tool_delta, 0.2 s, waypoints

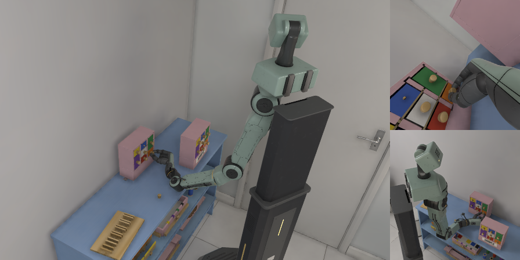R -137 1286 1584, -89 0 46, 46 0 89, 4, tips 20 40 148, 21 72 150, 8 54 75, -14 52 68. Base. Camera 1375, 4 57 82, 100 -8 0

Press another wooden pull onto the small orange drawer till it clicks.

R500500503500500500496t502513496i502487496m500499501r500500500
